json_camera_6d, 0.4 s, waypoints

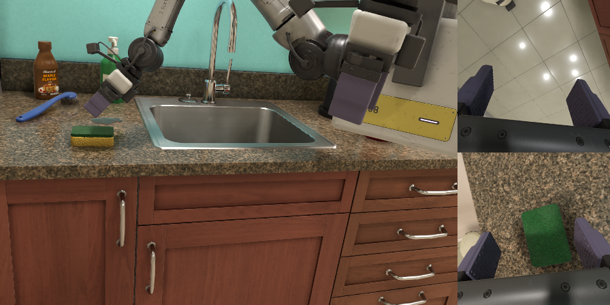R -322 -114 1040, -72 69 6, -16 -24 96, 94. L 157 -61 528, -24 90 38, 43 -25 87, 94. Base. Camera 1342, 10 -93 -34
{"right": {"position": [-0.322, -0.114, 1.040], "rotation": [-0.679, -0.676, -0.286, -0.160, -0.244, 0.956], "gripper": 0.094}, "left": {"position": [0.157, -0.061, 0.528], "rotation": [-0.871, -0.366, 0.328, 0.431, -0.250, 0.867], "gripper": 0.094}, "base": [0.000, 0.000, 0.000]}

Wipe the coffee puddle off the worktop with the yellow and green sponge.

{"right": {"position": [-0.320, -0.109, 1.048], "rotation": [-0.663, -0.601, -0.446, -0.275, -0.359, 0.892], "gripper": 0.094}, "left": {"position": [0.157, -0.061, 0.528], "rotation": [-0.871, -0.366, 0.327, 0.431, -0.250, 0.867], "gripper": 0.094}, "base": [0.000, 0.000, 0.000]}
